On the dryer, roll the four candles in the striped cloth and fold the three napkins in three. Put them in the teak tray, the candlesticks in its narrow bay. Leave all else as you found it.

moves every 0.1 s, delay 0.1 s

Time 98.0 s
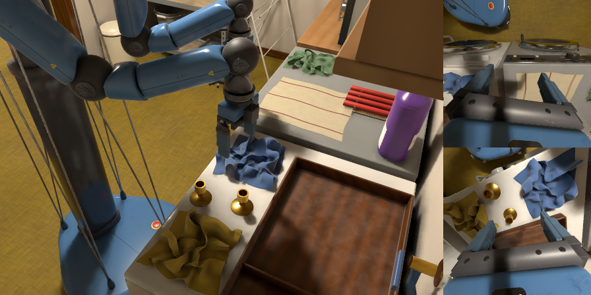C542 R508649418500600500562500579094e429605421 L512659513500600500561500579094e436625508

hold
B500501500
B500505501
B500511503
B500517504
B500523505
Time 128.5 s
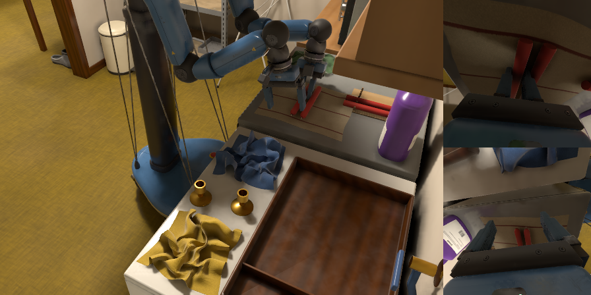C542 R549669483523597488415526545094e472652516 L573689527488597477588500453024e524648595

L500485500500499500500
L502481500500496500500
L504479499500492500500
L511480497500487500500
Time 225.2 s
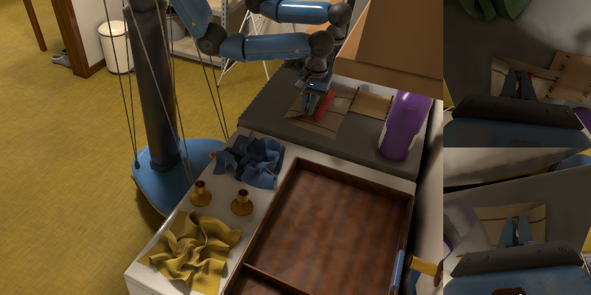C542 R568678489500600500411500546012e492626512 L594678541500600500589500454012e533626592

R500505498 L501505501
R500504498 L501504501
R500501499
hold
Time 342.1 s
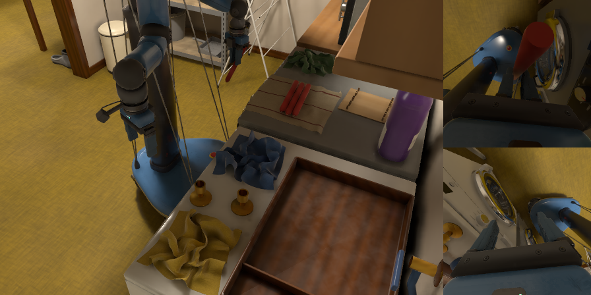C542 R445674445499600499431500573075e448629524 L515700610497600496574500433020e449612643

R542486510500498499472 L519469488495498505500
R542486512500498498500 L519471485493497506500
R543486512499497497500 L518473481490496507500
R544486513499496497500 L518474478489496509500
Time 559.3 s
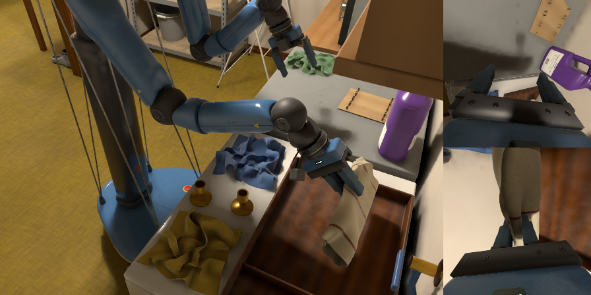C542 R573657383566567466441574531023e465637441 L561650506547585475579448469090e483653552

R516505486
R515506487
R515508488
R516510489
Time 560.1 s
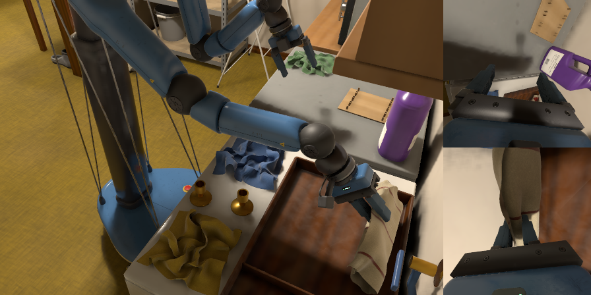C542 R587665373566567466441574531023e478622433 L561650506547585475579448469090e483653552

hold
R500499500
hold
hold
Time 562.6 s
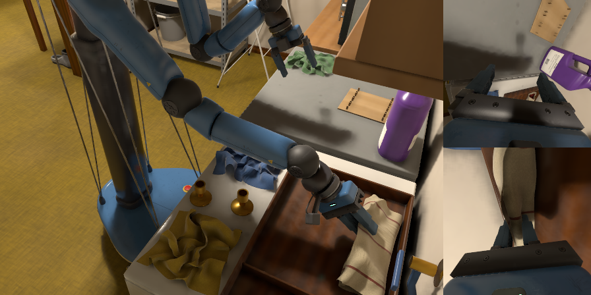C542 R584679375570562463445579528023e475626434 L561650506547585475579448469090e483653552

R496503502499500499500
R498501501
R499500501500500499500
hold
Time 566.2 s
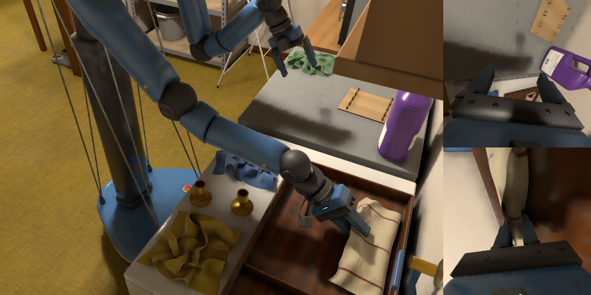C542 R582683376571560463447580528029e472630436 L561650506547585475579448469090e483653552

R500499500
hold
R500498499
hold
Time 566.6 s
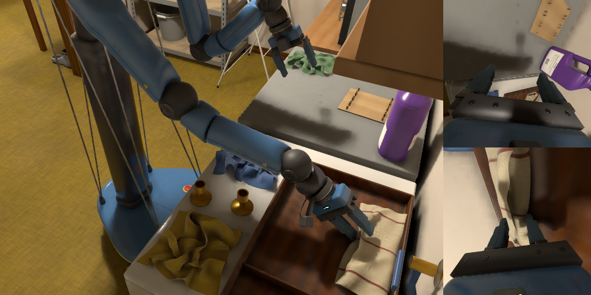C542 R582683376571560463447580528038e472629436 L561650506547585475579448469090e483653552

hold
hold
R499500501
R497500502
R494499503
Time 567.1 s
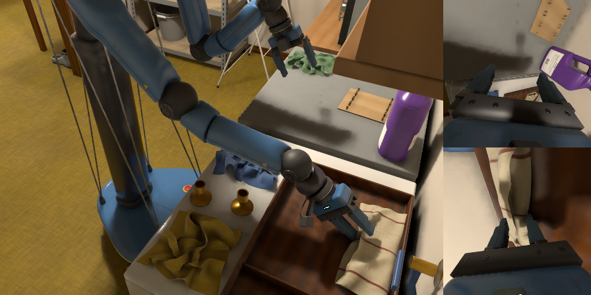C542 R582682376571560463447580528038e472629436 L561650506547585475579448469090e483653552

R492499504
R491500505
R492499504
R492499504
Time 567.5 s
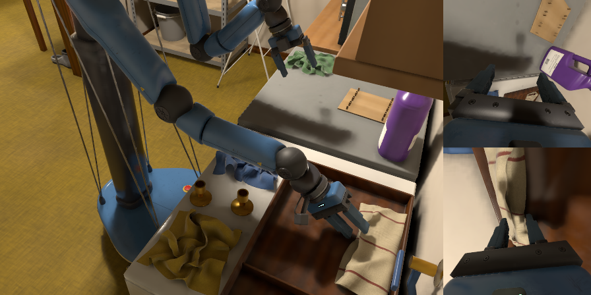C542 R579682378571560463447580528038e468633438 L561650506547585475579448469090e483653552

R492499504500500501500
R491498505
R491497505
R492497504501500500500
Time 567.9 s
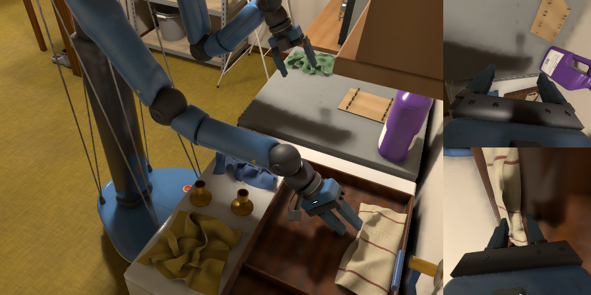C542 R575682380570561463446579528038e464637440 L561650506547585475579448469090e483653552

R492496504501500501500
R493495504
R493496504
R493496504500500501500
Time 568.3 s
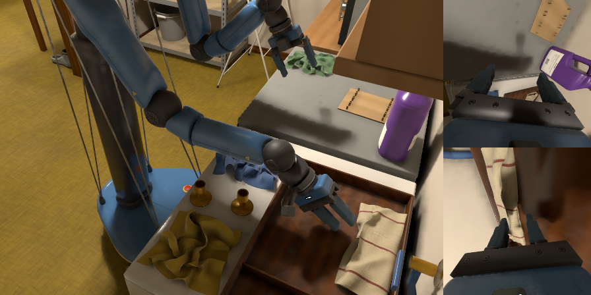C542 R572680381570562464445579528038e461640442 L561650506547585475579448469090e483653552

R493495504501500501500
R493494504
R493494503500500501500
R494493503500500501500
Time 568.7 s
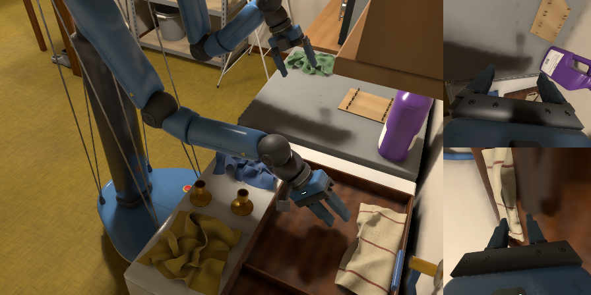C542 R569678383569563464444578529038e458642443 L561650506547585475579448469090e483653552

R494493503
R494494503501500501500
R495494502
R497495501
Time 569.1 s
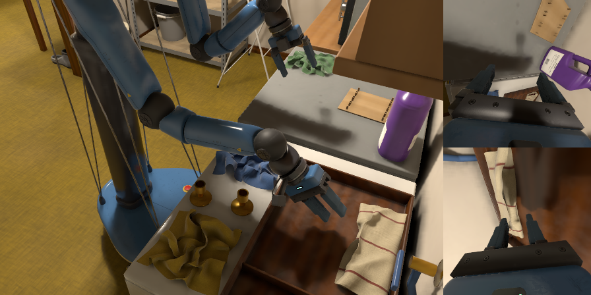C542 R566675384568564464443577530038e456643444 L561650506547585475579448469090e483653552

R498497501
R499498501
hold
hold
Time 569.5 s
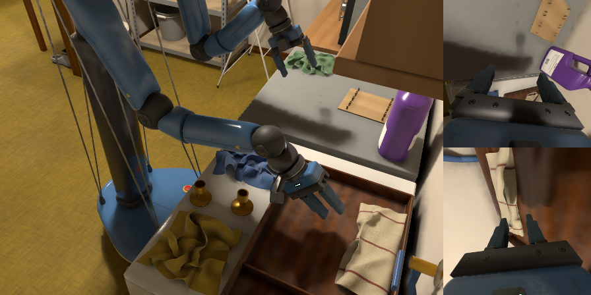C542 R565674385568564465443577530038e455644445 L561650506547585475579448469090e483653552

hold
hold
hold
R500500499
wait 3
R500497501 L500498500
R500492501e501495500 L500492500e501495499
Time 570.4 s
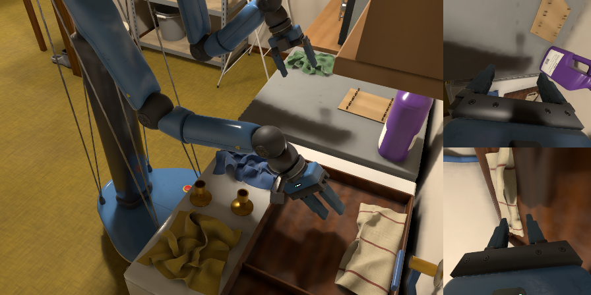C542 R565674385568564465443577530038e456644445 L561650506547585475579448469090e483653552

R500485500e501486500 L499485500e501486499
R500478500e501480499 L499479500e501480499
R500473500e501478499 L499474500e503478498
R500475500e501479500 L500474500e503478498
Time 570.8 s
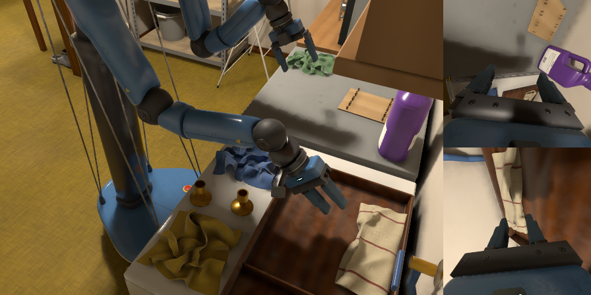C542 R565668385568564465443577530038e456639445 L561644506547585475579448469090e484648552

R500479500e500479500 L500479500e501479500
R500480500e500480500 L500480500e500480500
R500480500e500480500 L500481500e499480500
R499479500e500480500 L500480500e500480500
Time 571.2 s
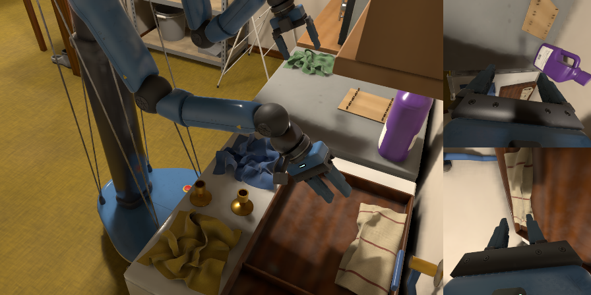C542 R565658385568564465443577530038e456629445 L561633506547585475579448469090e484639551

R499480500e500480500 L500480501e500480500
R500481500e500480500 L500480501e499480501
R500485500e500480500 L499485500e496481502
R500492500e500486500 L499493500e495487503
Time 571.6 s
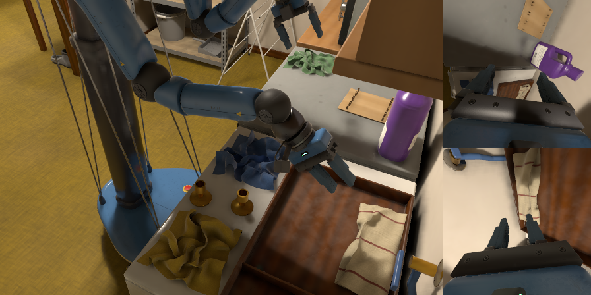C542 R565649385568564465443577530038e456620445 L561625506547585475579447469090e484630551

L500498500
hold
hold
hold
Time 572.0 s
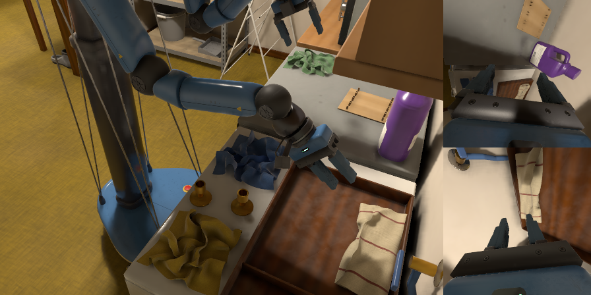C542 R565647385568564465443577530038e456617445 L561623506547585475579448469090e483627552

R491499507501500502497 L495503497501500501492
R482499514502500505500 L488507492501501502500
R472501520504500507500 L481513488502501503500
R465501524505500509500 L477517485503501504500
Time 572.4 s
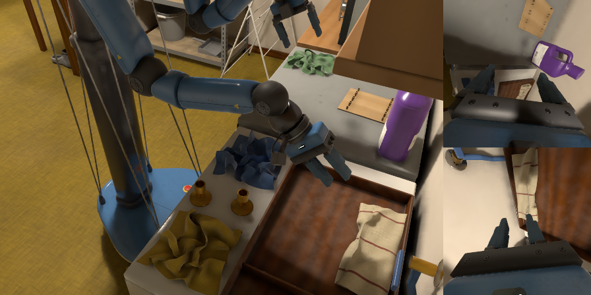C542 R561647388566567466440574531035e453619446 L559625504545586476580449468090e482627552

R461503528505500511500 L475520482503501505492
R460504529506500511500 L474522481503501505500
R461506529506500511500 L475524481503501505492
R462507529506499512500 L475525481503502505500
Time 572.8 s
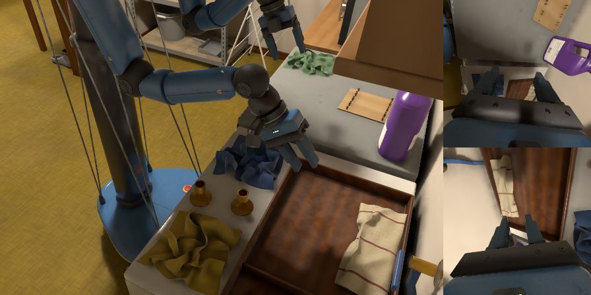C542 R545648399555578471431562536035e444623452 L548633497539590480582456464074e477628552

R462508528506499512500 L475525481503502505492
R462508527506500512500 L475526480503501505500
R464510527506500512500 L475528480504501507492
R465513526507500513500 L475529480505502509500
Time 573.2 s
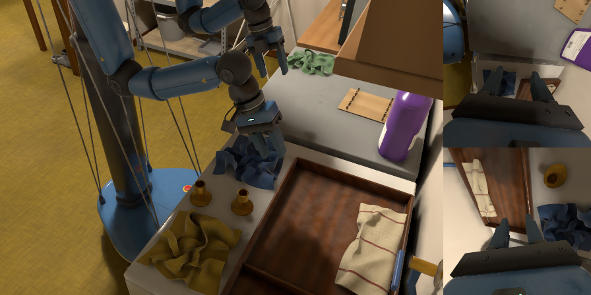C542 R528651412541589479421546541035e437626457 L537645489532593484585464461058e474628553

R466519525507500514500 L476530480505502510492
R467524525507500514500 L477532479505501510500
R467529525507500514500 L477533479505501511494
R469531524507500513500 L477533480505501511500
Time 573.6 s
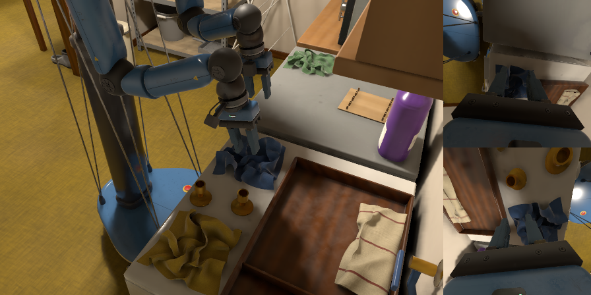C542 R514659423523597488414526544035e431628461 L526659480518598491588480457042e475628549

R472530521507500512500 L479531482505501510500
R477527518506500511500 L482527484504501508500
R483521513504500508500 L487520488502501506500
R490514508503500505500 L492513493501501504500
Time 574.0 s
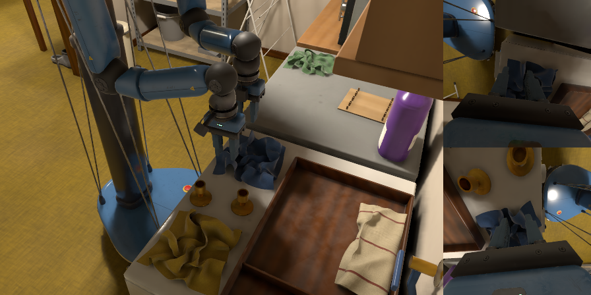C542 R501672432505600498411505546035e426628463 L517672472504600499589496455036e477626542

R495506504 L497506497501500502500
hold
hold
hold
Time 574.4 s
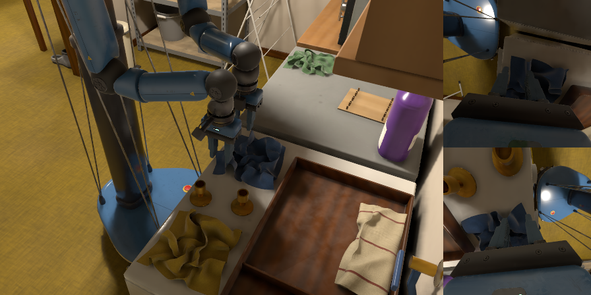C542 R498676435500600500411500546035e425629464 L515676470500600500589500454036e478625540

R499502501500498500497 L499502501500500500496
R498505502500496500500 L499505501
R498507503500494500500 L499508501
R497509503500492500500 L499509502500499500500
R497510503500491500500 L499510502
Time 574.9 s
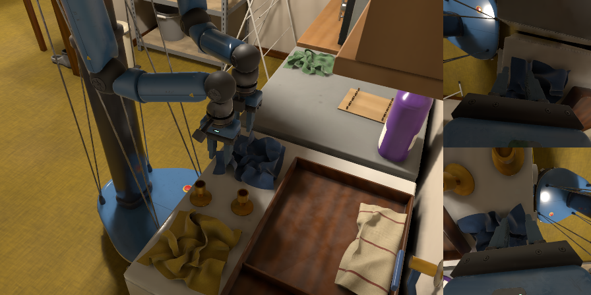C542 R498678435500600500409500541032e424629464 L515678470500600501589500454034e478625540

R497511503500491500500 L499511502499499500500
R498511503500491500500 L499511501500498500500
R498512502500491500500 L499511501
R498512501500492500500 L499511500
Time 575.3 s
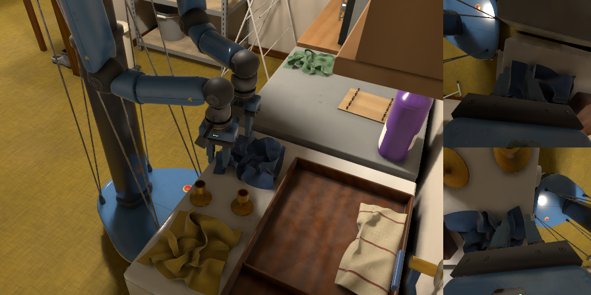C542 R497683437500600500404500528032e422629465 L514683471500600500590500456032e477626541

R499511500500495500500 L499512500
R500510500500498500500 L500510500
R501508500 L500509500
R500506500 L500506500
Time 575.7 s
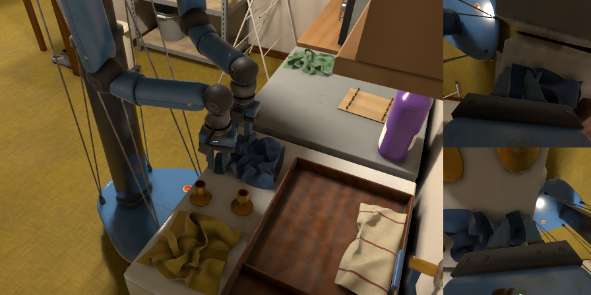C542 R496688437500600500402500520032e422629465 L514688471500600501590500457032e477626541

R500504500 L500504500
L500502500
R500502500 L500502501500499500500
hold
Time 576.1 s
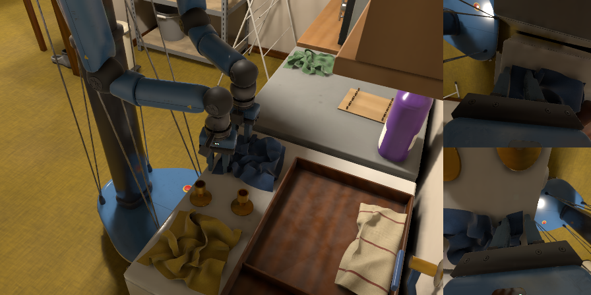C542 R496689437500600500402500520032e422629465 L514690471500600500590500457032e477626541

hold
R500502500500500500497 L501502500500500500497
R501502500
L501502500
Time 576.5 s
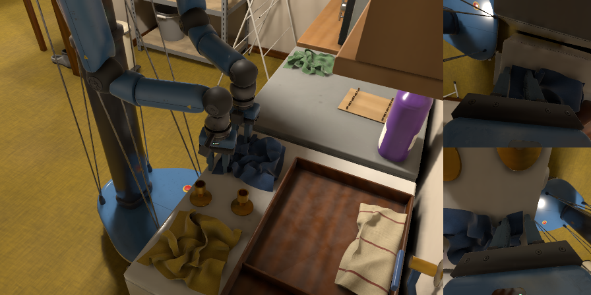C542 R497690437501600500402501520032e422629465 L514690470501600500590499457032e477626541

R501502500500500501497 L502502500
R501502499 L502502500501500501497
R502502499500500501497 L502502500
L502502500500500501497
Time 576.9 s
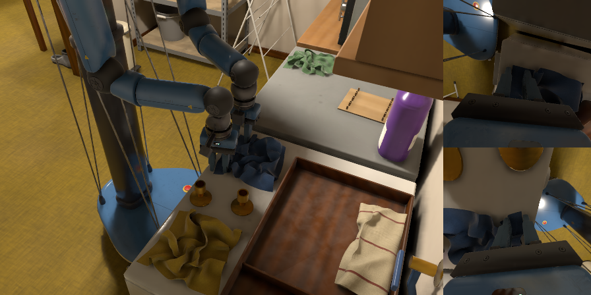C542 R497690437500600500402500520024e422629465 L515690470500600500590500457026e478626541

R501502500500500500497
R502502500 L502502500500500500497
R501502500500500501497 L502502499
R501502500 L502502499501500500497
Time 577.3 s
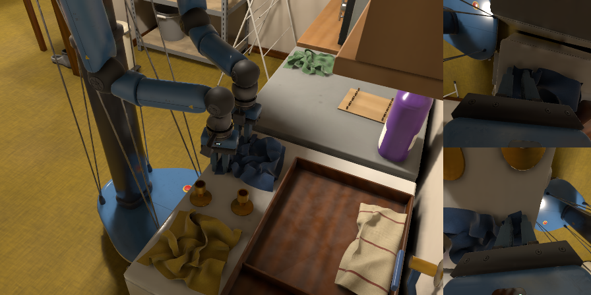C542 R498690437501600500402501520017e423629464 L515690470500600500590500457021e478626541

R501502500501500501497
R502502500 L502502500500500501497
R502502499500500500497
L502502500500500500497
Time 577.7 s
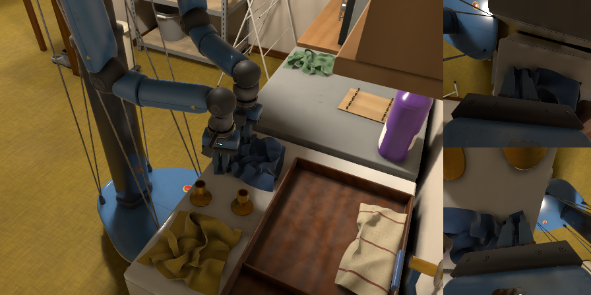C542 R499689436500600500402500520011e424629464 L516690470500600500590500457015e478625540

R501502500500500500497
R502502500 L501502499501500500497
R502502499500500501497 L502502499
R502502499 L502502499500500500497
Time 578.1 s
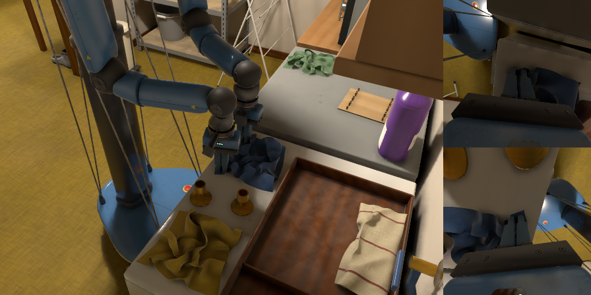C542 R499689436500600500402500519001e424629464 L517690469500600500590500457010e479625539

L502502500
R501502500 L501502500500500500497
R502502500 L501502500
hold
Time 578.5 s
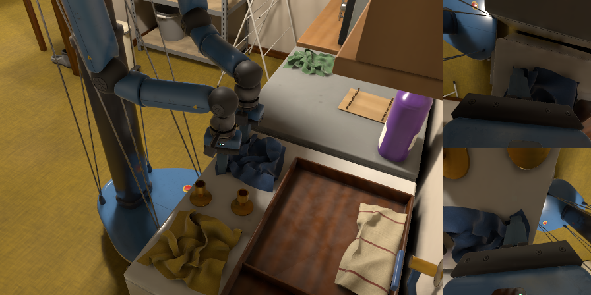C542 R500689436500600500402500519000e425629464 L517690469500600500590500457000e479625539

L501502500
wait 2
R500500499 L501500500
R500498499 L501498500
R500496500 L500496500
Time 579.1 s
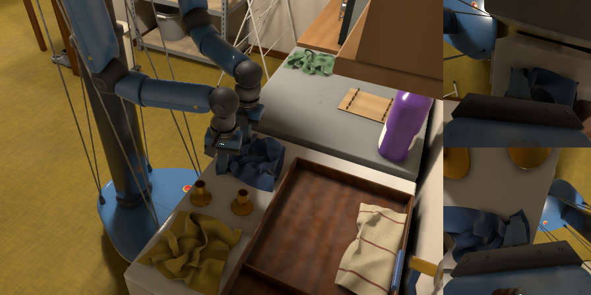C542 R500689436500600500402500519000e425629464 L517690469500600500590500457000e479625539

R500495500 L500494500
R500495500 L499494500
R500495500 L499495500
hold
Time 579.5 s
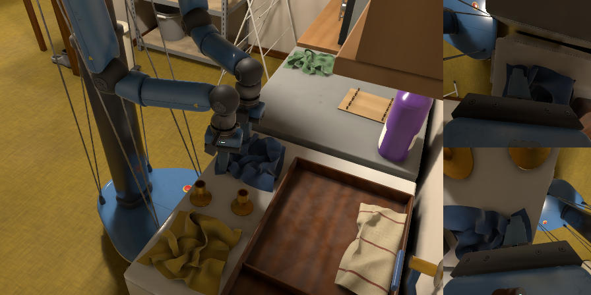C542 R500687436500600500402500519000e425629464 L518687469500600500590500457000e479625539

R500499500 L500499500
hold
hold
hold
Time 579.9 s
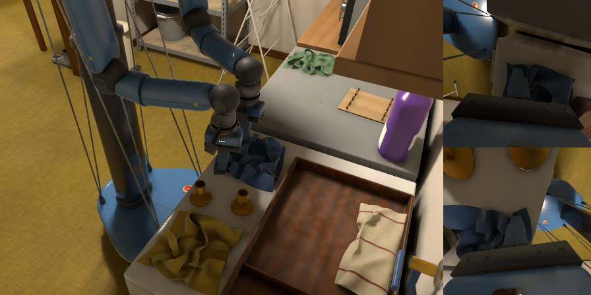C542 R500687436500600500402500519000e425629464 L517687469500600500590500457000e479625539

R499502501 L500502500500501500500
R498504501 L500504501
R498505501 L499505501500501500500
R498505500 L499505500500502500500
R498505500 L499505500500502500500
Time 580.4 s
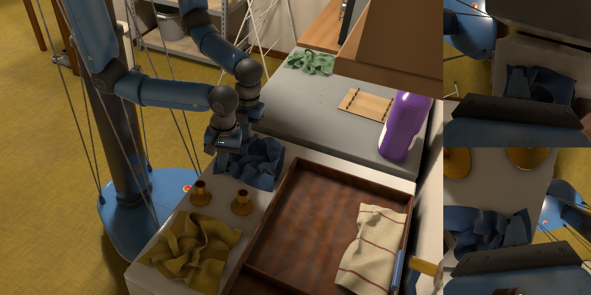C542 R500688436500600500402500519000e425629464 L517688469500600500590500456000e479625539

R498504500 L500504500
L500503500500501500500
R499502500
hold
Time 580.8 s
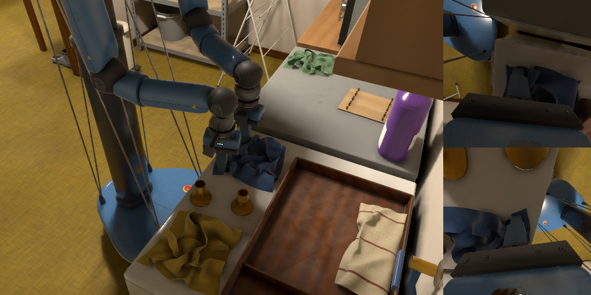C542 R499689436500600500402500519000e424629464 L517690469500600500589500454000e479625539

hold
R499502500500501500500 L499502502
R497502500500503500500 L498502503
R495502499501504500500 L498502505
R494502498501505500500 L497502506
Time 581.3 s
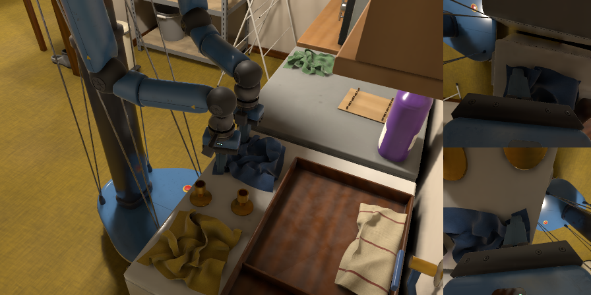C542 R499689436500600500402500521000e424629464 L517690470500600500589500454000e479625540

R493502497500506501500 L497502506
R493502497500507501500 L496502507
R493502498500507500500 L496502507
R493502498500506500500 L497502507
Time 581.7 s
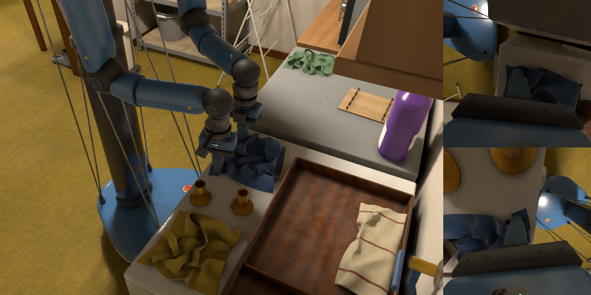C542 R496689435500600500405500530000e422629465 L516690472500600500589500454000e477626542

R493502498500505501500 L497502506
R494502498500505501500 L497502506
R496502498500504500500
R497502499500503500500 L498502503
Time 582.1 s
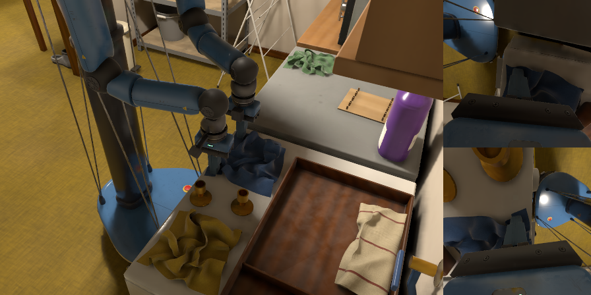C542 R494689435500600500407500537000e420629465 L515690474500600500589500454000e476627544

L499502502
hold
hold
R499495499 L500494501
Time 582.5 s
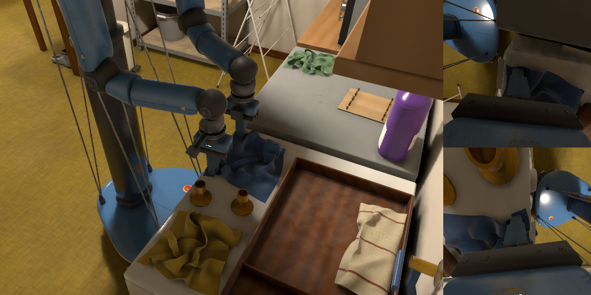C542 R493689434501600500408501540000e419629466 L514690475500600500589500454000e476627545

R499487499 L500487501
R500482500 L501482500
R500483500 L500483500
R500490500 L500490500
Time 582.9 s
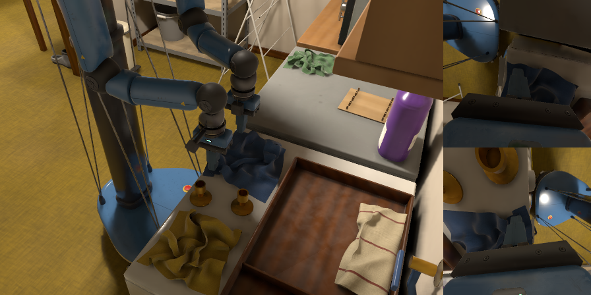C542 R493684434500600500408500540000e419629466 L514684475500600500589500454000e476627545

L500497500
hold
hold
R501499500500500500540 L500499499500500500540
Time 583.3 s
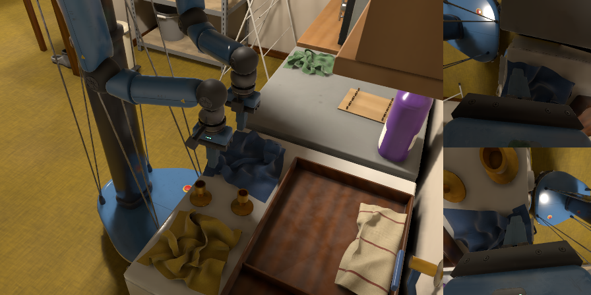C542 R493682434500600500408500540000e420629465 L514682475500600500589500454000e476627545

R501498500500500500540 L500498499500500500540
R500498500500500500540 L501498500500500500540
R500499500500500500540 L501498500500500500540
R501499499500500500536 L501498500500500500538
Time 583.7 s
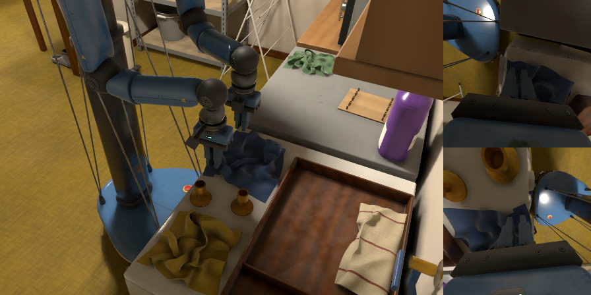C542 R493682434500600500408500540021e420629465 L515682475500600500589500454019e476627545

R501498499
hold
hold
hold
R500501501500497500492 L500501499500500500492
